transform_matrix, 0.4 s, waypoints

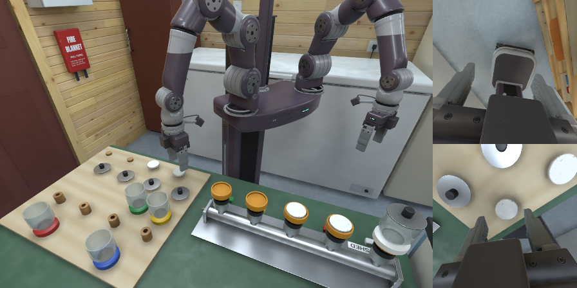R 99 -473 69, 1 0 -100, -99 -13 -1, 61. L 391 133 95, 0 0 -100, 0 -100 0, 94. Base. Camera 695 -672 537, -72 42 -54, 51 86 -2
right matrix: 0.130 -0.992 0.007 0.099 -0.992 -0.130 0.002 -0.473 -0.001 -0.007 -1.000 0.069; gripper: 0.061
left matrix: 1.000 0.000 -0.001 0.391 0.000 -1.000 0.002 0.133 -0.001 -0.002 -1.000 0.095; gripper: 0.094
base: 0.000 0.000 0.000

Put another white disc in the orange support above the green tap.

right matrix: 0.124 -0.992 0.000 0.096 -0.992 -0.124 0.001 -0.473 -0.001 0.000 -1.000 0.036
left matrix: 1.000 0.000 0.000 0.391 0.000 -1.000 0.002 0.133 0.000 -0.002 -1.000 0.095
